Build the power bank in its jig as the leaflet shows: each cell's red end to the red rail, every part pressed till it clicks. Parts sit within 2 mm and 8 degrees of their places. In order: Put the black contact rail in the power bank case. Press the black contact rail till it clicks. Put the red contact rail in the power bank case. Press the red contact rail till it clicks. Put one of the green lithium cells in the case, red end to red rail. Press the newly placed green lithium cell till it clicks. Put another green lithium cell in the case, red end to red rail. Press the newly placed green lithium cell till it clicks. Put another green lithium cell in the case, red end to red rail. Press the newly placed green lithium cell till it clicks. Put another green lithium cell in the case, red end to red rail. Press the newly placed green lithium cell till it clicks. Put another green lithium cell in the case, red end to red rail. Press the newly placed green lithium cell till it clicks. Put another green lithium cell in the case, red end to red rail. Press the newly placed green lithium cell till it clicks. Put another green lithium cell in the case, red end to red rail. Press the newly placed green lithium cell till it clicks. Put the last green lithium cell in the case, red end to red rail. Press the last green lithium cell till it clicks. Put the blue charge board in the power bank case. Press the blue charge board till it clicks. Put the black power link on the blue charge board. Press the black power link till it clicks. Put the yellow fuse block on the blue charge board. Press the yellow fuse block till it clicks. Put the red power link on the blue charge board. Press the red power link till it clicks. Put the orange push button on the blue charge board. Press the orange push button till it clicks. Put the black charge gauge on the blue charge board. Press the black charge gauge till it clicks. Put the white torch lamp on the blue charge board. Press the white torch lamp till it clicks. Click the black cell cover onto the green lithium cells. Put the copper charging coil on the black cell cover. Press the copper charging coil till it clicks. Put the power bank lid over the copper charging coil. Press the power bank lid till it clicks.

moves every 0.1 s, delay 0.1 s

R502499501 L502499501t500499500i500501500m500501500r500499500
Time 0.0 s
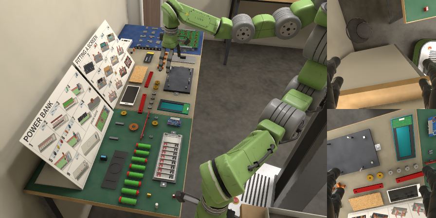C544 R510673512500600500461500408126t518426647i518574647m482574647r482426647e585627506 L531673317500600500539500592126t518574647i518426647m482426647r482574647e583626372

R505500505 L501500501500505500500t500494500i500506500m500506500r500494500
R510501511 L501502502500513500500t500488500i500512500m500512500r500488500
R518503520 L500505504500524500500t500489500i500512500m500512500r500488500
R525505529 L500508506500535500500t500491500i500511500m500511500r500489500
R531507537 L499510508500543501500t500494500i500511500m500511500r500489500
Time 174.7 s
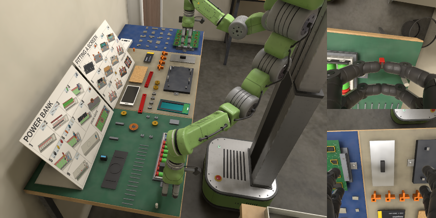C544 R536690595500600500483500401126t518426647i518574647m482574647r482426647e599652559 L508713369489599493493492401003t519509631i518491631m482494629r482506630e574658424

L495497556500502500500
L495499556501502500500
L495500556501503500500
L495500555
L495500555501502500500
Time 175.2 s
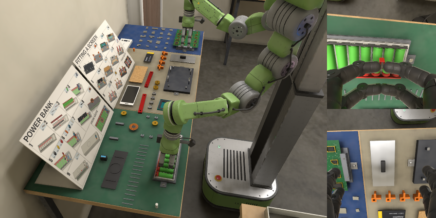C544 R536690595500600500483500401126t518426647i518574647m482574647r482426647e599652559 L505711398489599493489491401003t519509631i518491631m482494629r482506630e580662437

L495500555501503500500
L495501554501503500500
L496504548
L497510532501501500500
L499513515501501500500
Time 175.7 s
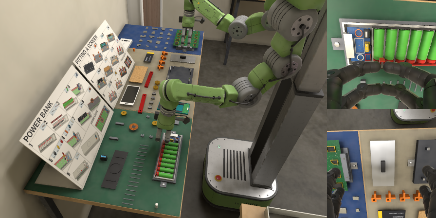C544 R536690595500600500483500401126t518426647i518574647m482574647r482426647e599652559 L502712426489599493485491402003t519509631i518491631m482494629r482506630e584664445

L501509505
L501503500
hold
hold
Li500512493m500509495
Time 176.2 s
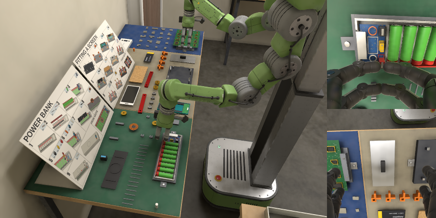C544 R536690595500600500483500401126t518426647i518574647m482574647r482426647e599652559 L502716430489599494484492402003t519509631i518491631m482494629r482506630e584665446

hold
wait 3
L501501499501501500500
L501504500503501500500
L501506500
L500506500
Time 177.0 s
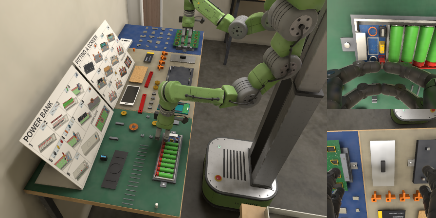C544 R536690595500600500483500401126t518426647i518574647m482574647r482426647e599652559 L502717431489599497483495402002t519510631i518491631m482494630r482506630e584665446

L500503499
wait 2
L501500500t500495497i500509494m500507496r500493496
Lt500498499i500503498m500502499r500498499
Lt500501500i500499500m500499500r500501500
Lt500502500
Lt500503500i500497500m500498500r500502500
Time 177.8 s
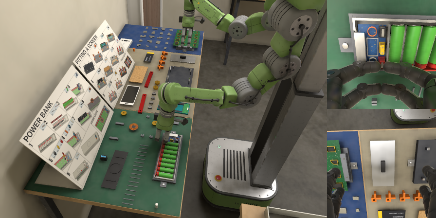C544 R536690595500600500483500401126t518426647i518574647m482574647r482426647e599652559 L502718430489599497483495402003t519510631i518491631m482493630r482507630e584665446

Lt500503500i500497500m500498500r500502500
Lt500505500i500494500m500493500r500507500
Lt500503500i500496500
hold
Lm500497501
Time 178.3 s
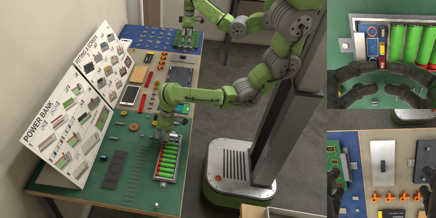C544 R536690595500600500483500401126t518426647i518574647m482574647r482426647e599652559 L502718430489599497483495402014t519515631i518486631m482488630r482512630e584665446

L501499500501500499500
L501497499503500497500
L500495499504500495500
L500496499
L500497499501500499500
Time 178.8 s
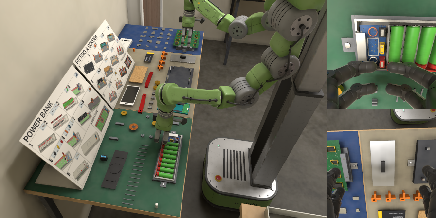C544 R536690595500600500483500401126t518426647i518574647m482574647r482426647e599652559 L502718430493600500483499401014t519515631i518485631m482485631r482515630e581664445

L501499500
Lt500496500i500503500m500503500r500498501
Lt500494500i500506500m500505500r500496501
Lm500505500r500495501
Lt500496500i500506500m500505500r500495500
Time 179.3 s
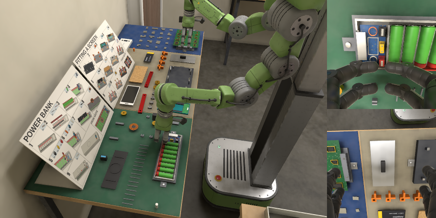C544 R536690595500600500483500401126t518426647i518574647m482574647r482426647e599652559 L502717430494600501483500401007t519511631i518489631m482488631r482512631e581664444

Lt500496500i500506500m500505500r500494500
Lm500505500r500494500
Lt500496500m500504500
L501501500t500498498i500505497m500504498r500496497
L501503500t500498498i500506497m500505497r500496497
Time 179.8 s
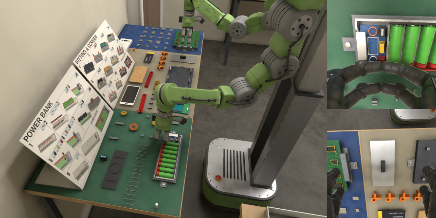C544 R536690595500600500483500401126t518426647i518574647m482574647r482426647e599652559 L501717430494600501483500401000t519507631i518494632m482493632r482506632e581664444

L501506500t500498498r500495497
L501508500
L502510500t500492495i500512492m500513492r500487492
L502512499t500487492i500520486m500521485r500479485
L502512499t500484490i500524483m500524481r500476481
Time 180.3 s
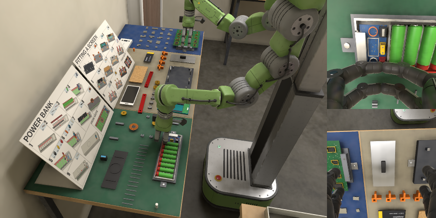C544 R536690596500600500483500401126t518426647i518574647m482574647r482426647e599652559 L501719431493600501483500401000t519506629i518495629m482494631r482505631e580664444

L502512499
hold
hold
L502503499t500482489i500528480m500527477r500473476
L502495499t500482488i500528479m500527476r500472475
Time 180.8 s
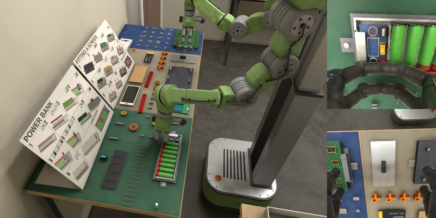C544 R536690596500600500483500401126t518426647i518574647m482574647r482426647e599652559 L501719431494600500483499401000t519505628i518495628m482495630r482505630e580664444

L502490498501500501500t500489492i500520486m500520484r500480483
L504486499501500504500t500501498i500503496m500503495r500497495
L509486499501500507500t500510501i500489501m500490500r500510500
L512488499502500510500t500510501i500488501m500489501r500512501
L512490498502500512500t500508502i500489502r500510502
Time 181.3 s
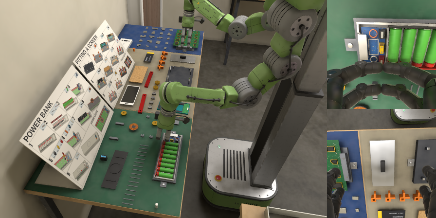C544 R536690595500600500483500401126t518426647i518574647m482574647r482426647e599652559 L503714430487599502483500401003t519511630i518492629m482491629r482509629e584665445

L512493498502500512500
L509495498502500509500t500501500
L506497499501500506500
hold
hold
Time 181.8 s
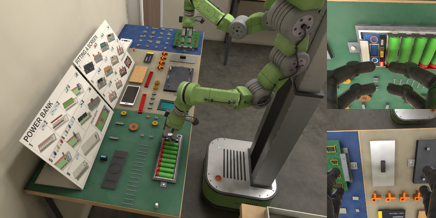C544 R536690595500600500483500401126t518426647i518574647m482574647r482426647e599652559 L507711429471596505483500401017t519516631i518484631m482484630r482516631e597667447

hold
L501491500t500501500i500499500m500498500r500501500
L501482502
L500477516500500499500
L499478533500500498500
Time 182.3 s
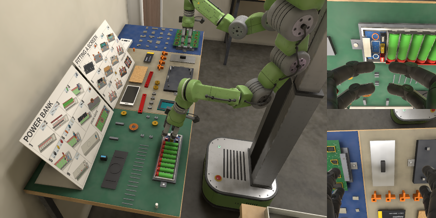C544 R536690595500600500483500401126t518426647i518574647m482574647r482426647e599652559 L507706430471596505483500401019t519517630i518483631m482483630r482517631e598667447

L498486546500500497500
L498494552500500497500
L500498554500500497500
L504500555500500496500
L509500555500500496500
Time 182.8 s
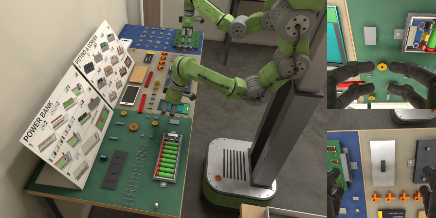C544 R536690596500600500483500401126t518426647i518574647m482574647r482426647e599652559 L507701457476597503483499401019t519517630i518483631m482482630r482517631e595665449

L512499553500500497500
L516500552500500497500
L519500552501501497500
L519500551501501496500
L519500551500500496500
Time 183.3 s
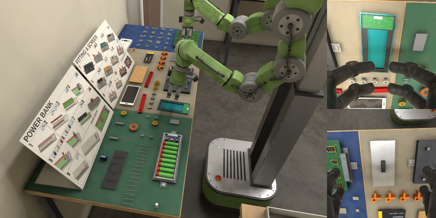C544 R536690596500600500483500401126t518426647i518574647m482574647r482426647e599652559 L513701483481598502483499401019t519517630i518483631m482482630r482517631e592665454

L519500551500500496500
L520499551501500496500
L520499551501500497500
L519499551500500497500
L518499549501501496500
